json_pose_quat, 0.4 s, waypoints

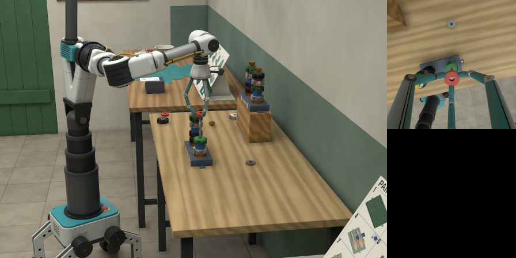R 298 -584 216, 0 0 -100, -94 -34 0, 33, tips 0 -23 198, 21 12 199, -19 11 199. Base. Camera -896 -2324 917, 52 78 -34, 83 -55 0
{"arm": {"position": [0.298, -0.584, 0.216], "rotation": [0.002, 0.819, -0.573, 0.001], "gripper": 0.033, "thumb": [0.000, -0.023, 0.198], "index": [0.021, 0.012, 0.199], "middle": [-0.019, 0.011, 0.199]}, "base": [0.000, 0.000, 0.000]}

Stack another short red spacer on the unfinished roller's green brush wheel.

{"arm": {"position": [0.297, -0.583, 0.205], "gripper": 0.018, "thumb": [0.000, -0.007, 0.194], "index": [-0.003, -0.004, 0.189], "middle": [0.006, 0.000, 0.190]}}
